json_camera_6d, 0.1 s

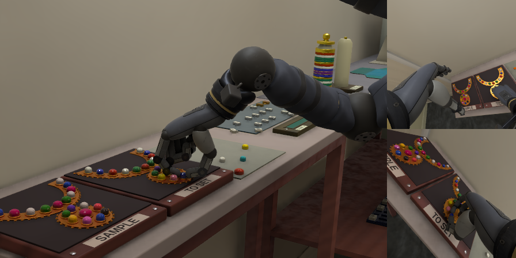R -19 85 1021, -5 97 25, -98 -10 19, 2, tips 17 34 106, 19 57 108, 6 45 63, -11 43 56, -22 41 51. L -73 -231 855, -4 97 25, 95 11 -29, 96, tips 15 12 123, 21 -106 124, 4 -106 125, -13 -107 122, -28 -104 102. Camera 360, 4 -97 -25
{"right": {"position": [-0.019, 0.085, 1.021], "rotation": [-0.206, 0.235, -0.950, -0.977, -0.096, 0.188], "gripper": 0.002, "thumb": [0.017, 0.034, 0.106], "index": [0.019, 0.057, 0.108], "middle": [0.006, 0.045, 0.063], "ring": [-0.011, 0.043, 0.056], "little": [-0.022, 0.041, 0.051]}, "left": {"position": [-0.073, -0.231, 0.855], "rotation": [0.310, -0.227, 0.923, 0.950, 0.113, -0.291], "gripper": 0.096, "thumb": [0.015, 0.012, 0.123], "index": [0.021, -0.106, 0.124], "middle": [0.004, -0.106, 0.125], "ring": [-0.013, -0.107, 0.122], "little": [-0.028, -0.104, 0.102]}}

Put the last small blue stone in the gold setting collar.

{"right": {"position": [-0.019, 0.088, 1.022], "rotation": [-0.206, 0.238, -0.949, -0.978, -0.089, 0.190], "gripper": 0.003, "thumb": [0.017, 0.032, 0.106], "index": [0.018, 0.058, 0.108], "middle": [0.006, 0.045, 0.064], "ring": [-0.011, 0.043, 0.057], "little": [-0.022, 0.041, 0.052]}, "left": {"position": [-0.075, -0.231, 0.856], "rotation": [0.310, -0.227, 0.923, 0.950, 0.112, -0.291], "gripper": 0.096, "thumb": [0.015, 0.012, 0.123], "index": [0.021, -0.106, 0.124], "middle": [0.004, -0.106, 0.125], "ring": [-0.013, -0.107, 0.122], "little": [-0.028, -0.104, 0.102]}}
